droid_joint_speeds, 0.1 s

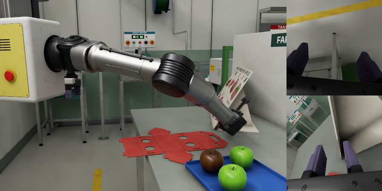R joints 111 110 -144 74 29 47 -102, 326 -743 935, 98 14 -11, 6 -87 -50, 36. L joints 67 28 -69 93 70 -100 -27, 549 117 952, 0 0 -100, 100 5 0, 94. Torso joints 343. Base. Camera -738 -710 1209, 94 28 -18, 29 -96 -2

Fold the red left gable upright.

[-1.24, -0.62, 0.18, -0.06, 1.44, 0.43, -0.79, 0.62, 0.01, -0.01, 0.00, -0.02, 0.00, 0.00, -0.01, 0.00, 0.001, 0.000, 0.000, 0.00]
